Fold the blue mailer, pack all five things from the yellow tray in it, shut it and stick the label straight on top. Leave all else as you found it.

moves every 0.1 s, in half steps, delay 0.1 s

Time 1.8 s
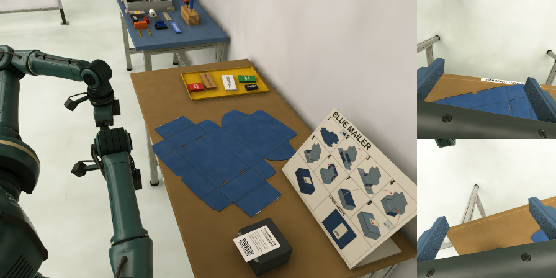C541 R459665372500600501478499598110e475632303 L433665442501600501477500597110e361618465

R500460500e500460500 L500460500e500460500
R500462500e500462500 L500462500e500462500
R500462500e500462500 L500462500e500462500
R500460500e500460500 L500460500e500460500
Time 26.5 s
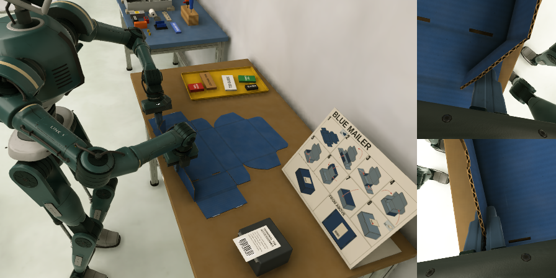C541 R483720459489597523589500545003e436653395 L465719515512596475411500455000e428659595

L550500440488500494500
L532500432488498494500
L512500429488498494500e523514461
L497498438491500494500e516512468
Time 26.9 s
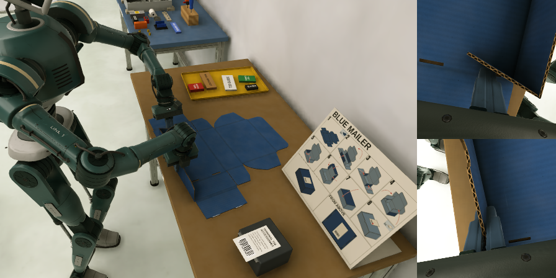C541 R483720459489597523589500545003e436653395 L475719503516593468411500454000e434663587

L486498451492500496500
L481500464
L481502474496500498500
R498504501 L487500485496500498500
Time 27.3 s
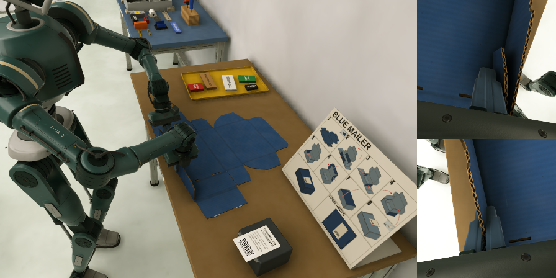C541 R483720458488597523589500545003e436653395 L472719494519591464411500454000e434665583

L490500490
R501504504500504500500 L502486503
L515460524
L520436537
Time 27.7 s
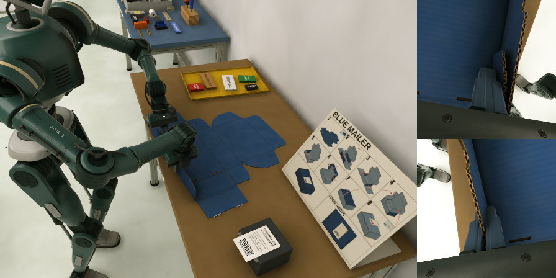C541 R482720458488597523589499546003e436653395 L472717493519591462411500454000e434664585

L520426540
L508428541492492503540
L495436554478478507540
L485446568463462510540
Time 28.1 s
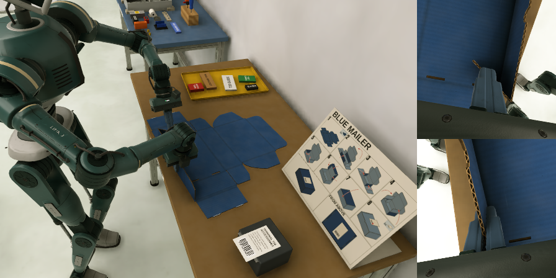C541 R483720458489597523589499546003e436653395 L474702502520589459413497451006e430657595

L481450579452454513540
R497498500501502502500 L487456587446448515540
R492486499506502505500 L502464593443446514540
R486476498510500507500 L522474598445448513540
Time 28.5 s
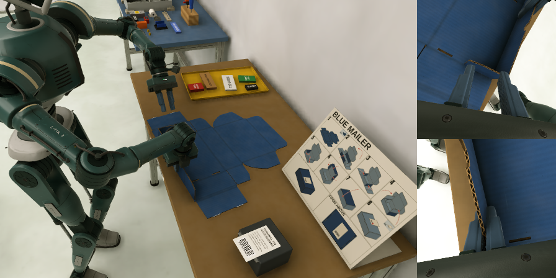C541 R482720458489596524589499545003e436653394 L471692519530573439435469430042e407647615

R483472497513500508500 L542486598447450512540
R483472497513500508500 L564496600448448514540
R484470499513500508500 L574506597448448514540e462502508
R484470499513500508500 L584516587449448512537e476542495
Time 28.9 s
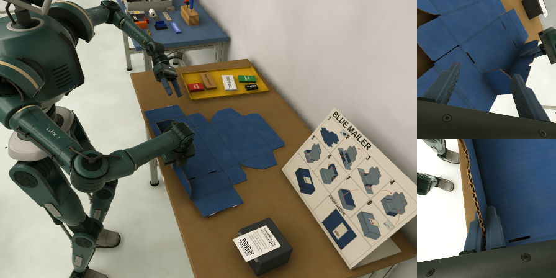C541 R479714458485594532589499545003e433652389 L481689539549551430465438430078e395640620

R483470497513498508500 L589528571449448512500
R485472496512498509500 L597534548447448512500
R483472497512500509500 L602544524445448513500
R487476499510500507500 L585540507456458510500
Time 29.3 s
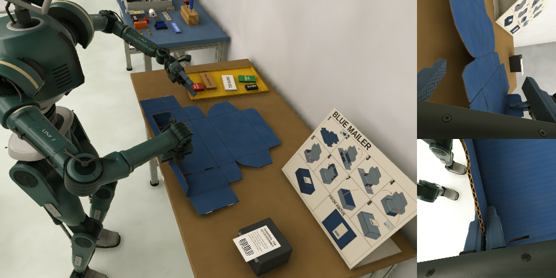C541 R476708457480590539589500546003e431651386 L500695553571531437495413451110e395659613

R493488498 L548522497476476505500
R497496500 L516506495
hold
hold
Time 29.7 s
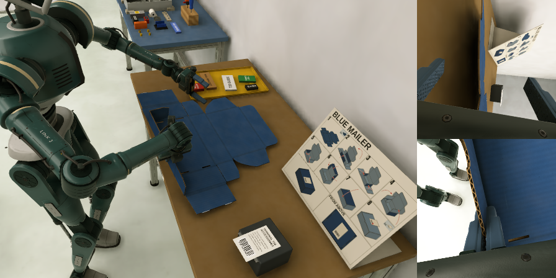C541 R475705457479588542589500545003e430650385 L509699554579524444504406465110e397666609

hold
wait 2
R497500500 L500500497
hold
hold
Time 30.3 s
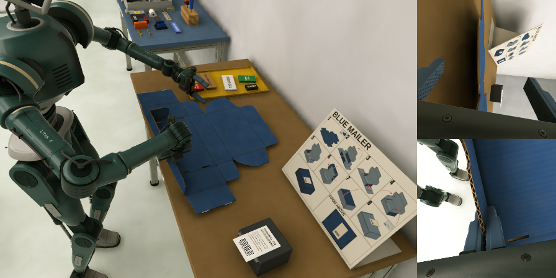C541 R474705457479588542589500545003e430650385 L509699554579524444504406465110e397666609

R500500500502500503500
hold
hold
L517504475499506498500
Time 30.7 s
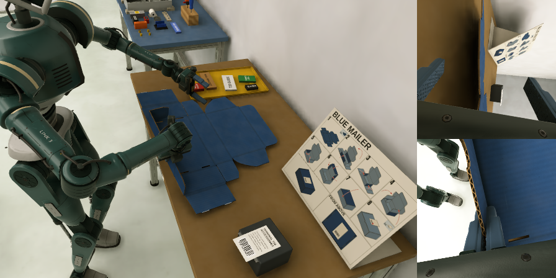C541 R474705457478588543589500546003e430651385 L509699553579524444504406465110e397666609

L533508451498512497500
L544510438498514497500
L540508440499514498500
R498504501500502500500 L536504444502514496500
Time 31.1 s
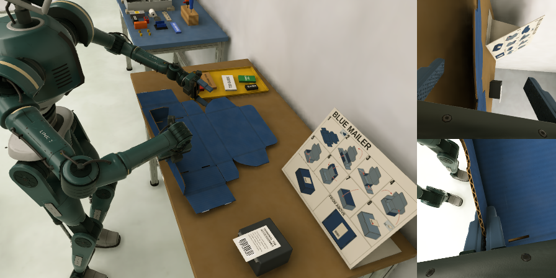C541 R474705457478588543589500546003e430651385 L515701544575522438500406466110e407671601

R498512501496502498500 L529496449504512492500
R496526501490504497500 L515480457514512485500
R496536501486504495500 L498464464521512477500
R494540502484506495500 L485460469525512474500
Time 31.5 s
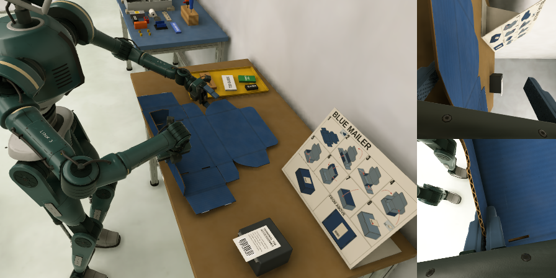C541 R474710457482591538590500544003e430651385 L520697533570520432486410459110e413671598

R495540504482508493500 L477462465525514474500
R494532505485510493500 L473466463526518471500
R491526504488512497500 L469472458526522468500
R490522503488512497500 L464480457526524468500
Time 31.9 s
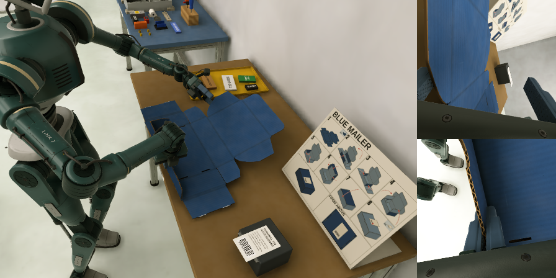C541 R473716458488594531592499539003e430653386 L516691526567520428467422447110e413669600

R489520506489514498500 L462482458527524465500
R486514508490516500500 L466486458527526463500
R483508510492520503500 L472490456526528461500
R479506513492522503500 L472496456525530457500
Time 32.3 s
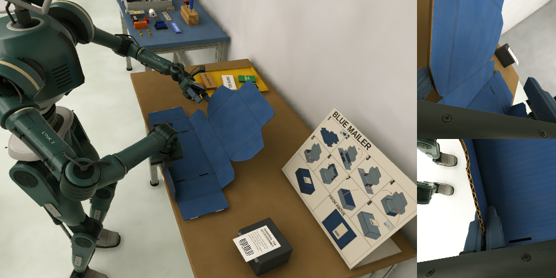C541 R470719460494596528596498528003e429654385 L509688518558519421440446442110e413670599

R479504513492522503500 L469500458525532457500
R479504515495522504500 L470504463522532456500
R482502516495522504500 L469510465521532457500
R482504516495522504500 L469518468518532460500
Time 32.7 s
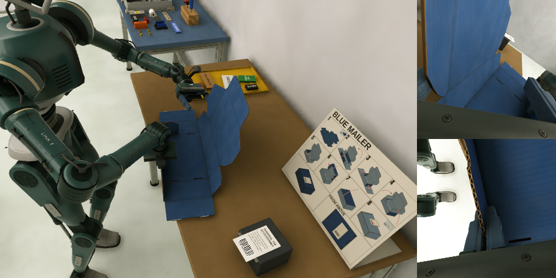C541 R466720462498596528599499510003e428655385 L503688510546518413416478451110e412676594

R484504519497520502500 L471520474514530462500
R486504515497516502500 L477528479511526467500
R491502512498512501500 L484534485507520475500
L493538488501512484500
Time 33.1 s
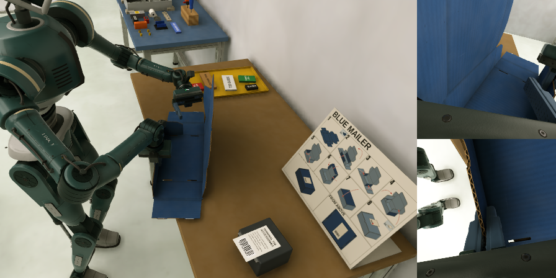C541 R464720465502597526600499496003e428657386 L498693505533517407406506468110e412681588

L498542491498504491500
R500502503501500502500 L502542493499500496500
L505538496499500498500
L503534498
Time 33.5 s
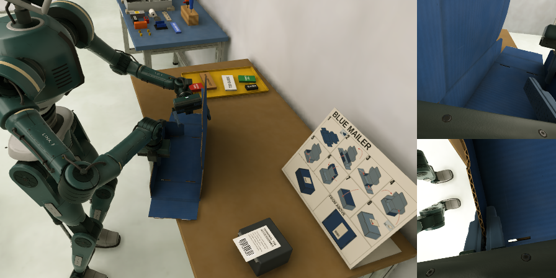C541 R463720465502597525600499495003e428657386 L497701504530514406405512471110e412685583

L503530498
L500520497
L502512499
L500508500
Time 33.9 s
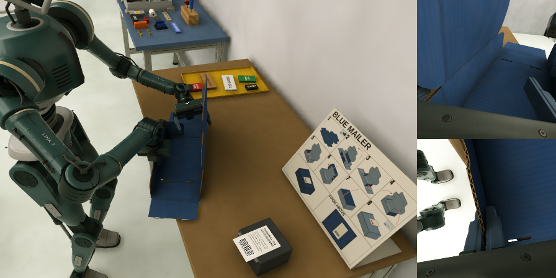C541 R463720465502597525600499495003e428657386 L498705503530514406405512471110e412686581

hold
hold
L500512500499500496500
R500502503501500502519 L497518500496500491500
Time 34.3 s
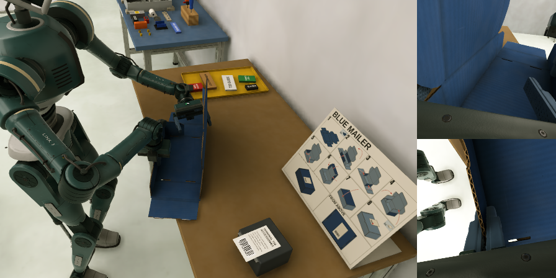C541 R463720465501597525600500494003e428657386 L498705503530513406405512472110e412686580

L497524500496500488500
L496530501496500488500
R503490500
R503472498
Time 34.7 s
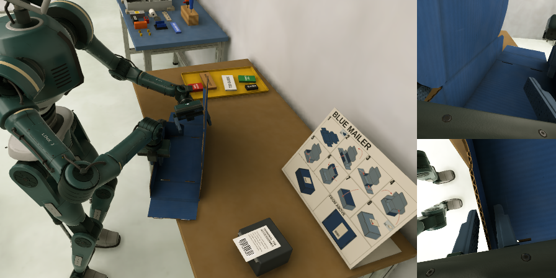C541 R463720466501597526600500495022e428657386 L498705503530509405405513472110e412687578

R504436495497500500500e511464487
R499410486496500501500
R491412457496500501500
R480436425496500501478
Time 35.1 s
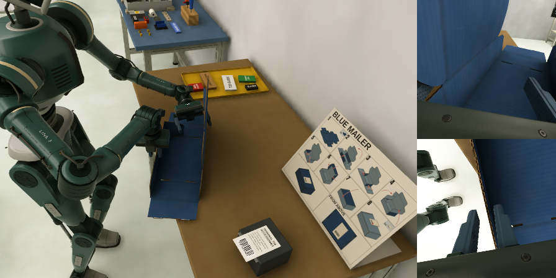C541 R462704462502597524600500494022e428648382 L498706503530510405405512472110e412687579

R472468404496500501500
R469494401494500502500
R474534415494500502500
R484568437494500502500
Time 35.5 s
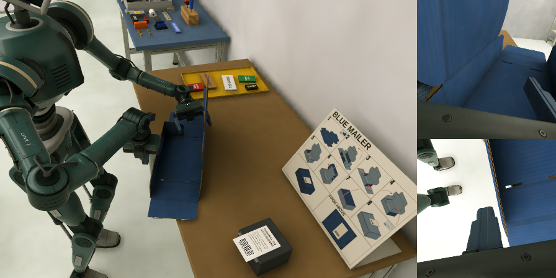C541 R455702442502598520600499494000e415644368 L498706503530510405405512472110e412687579

R496594468 L497530500
R513594491
R543562501503500500500
R568522502509500498500
